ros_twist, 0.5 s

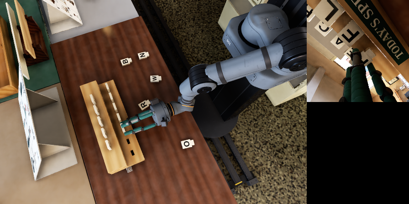R 647 70 96, 100 0 0, 0 0 -100, 42. Base. Camera 634 344 1013, -15 -34 -93, -92 39 1

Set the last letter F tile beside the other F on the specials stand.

twist: {linear: {x: -0.001, y: -0.008, z: -0.034}, angular: {x: 0.00, y: 0.00, z: 0.00}}
gripper: {position: 0.036}
cmd_vel: {linear: {x: 0.000, y: 0.000}, angular: {z: 0.000}}
